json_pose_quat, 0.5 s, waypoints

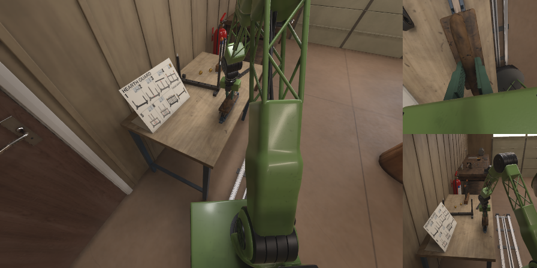R 796 -37 858, 7 -12 -99, -51 -86 7, 21. Base. Camera 13 192 1487, 62 -4 -78, -6 -100 0
{"arm": {"position": [0.796, -0.037, 0.858], "rotation": [0.048, 0.963, -0.262, 0.049], "gripper": 0.021}, "base": [0.000, 0.000, 0.000]}

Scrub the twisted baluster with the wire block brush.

{"arm": {"position": [0.823, -0.054, 0.854], "rotation": [0.046, 0.963, -0.263, 0.045], "gripper": 0.000}}
